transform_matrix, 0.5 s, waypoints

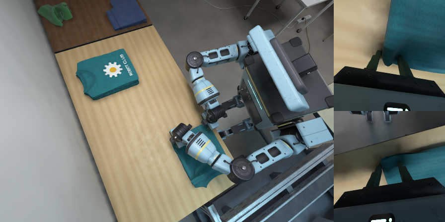R 345 48 18, -2 10 -99, -20 97 11, 46. L 567 102 18, -1 10 -100, -22 97 10, 46. Base. Camera 773 195 1005, -20 -29 -94, -96 26 12
right matrix: -0.979 -0.204 -0.025 0.345 -0.206 0.973 0.103 0.048 0.003 0.106 -0.994 0.018; gripper: 0.046
left matrix: -0.976 -0.216 -0.010 0.567 -0.215 0.971 0.099 0.102 -0.012 0.099 -0.995 0.018; gripper: 0.046
base: 0.000 0.000 0.000

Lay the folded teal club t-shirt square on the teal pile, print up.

right matrix: -0.979 -0.204 -0.025 0.346 -0.205 0.973 0.101 0.048 0.004 0.104 -0.995 0.018
left matrix: -0.976 -0.215 -0.012 0.567 -0.215 0.972 0.097 0.102 -0.010 0.097 -0.995 0.018
